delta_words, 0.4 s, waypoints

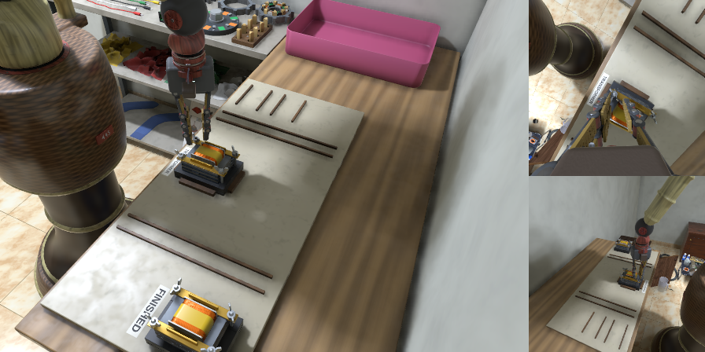R -129 580 692, 0 100 0, 99 0 14, 24. Base. Camera 692, 3 72 69, 100 -4 0

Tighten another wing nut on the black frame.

R left 5 away 9 ccw 16 B500500500
